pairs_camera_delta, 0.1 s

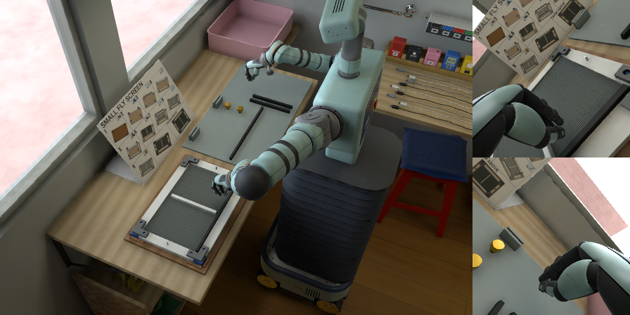R 64 -343 1978, -10 63 77, -90 -38 20, 0, tips 13 37 104, 18 44 105, 4 41 105. L -46 125 1627, 1 66 75, 88 36 -32, 2, tips 12 -32 104, 18 -45 106, 3 -48 105. Base. Camera 1384, 0 -66 -75

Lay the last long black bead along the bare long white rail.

R: position x=-1 y=+0 z=+1 rotation rx=-0.1 ry=+0.0 rz=+0.0 thumb thumb_x=+0 thumb_y=+2 thumb_z=-1 index index_x=+0 index_y=-2 index_z=-1 middle middle_x=-1 middle_y=+0 middle_z=-1 | L: position x=+11 y=-37 z=+34 rotation rx=+0.0 ry=-0.3 rz=-0.4 grip=+22 thumb thumb_x=+1 thumb_y=+11 thumb_z=+1 index index_x=+0 index_y=-13 index_z=+0 middle middle_x=+1 middle_y=-10 middle_z=+1 | base forward=+0 left=+0 turn_left=+0.0
